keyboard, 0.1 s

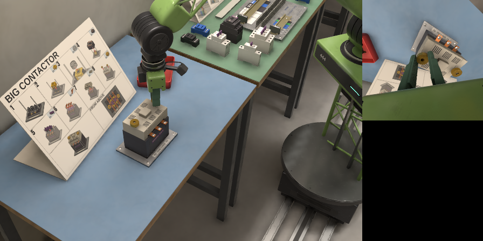R -70 890 953, 0 100 0, 19 0 -98, 24. Base. Camera 1024, 1 71 70, 100 -1 0

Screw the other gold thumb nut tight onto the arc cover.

> f2 x13
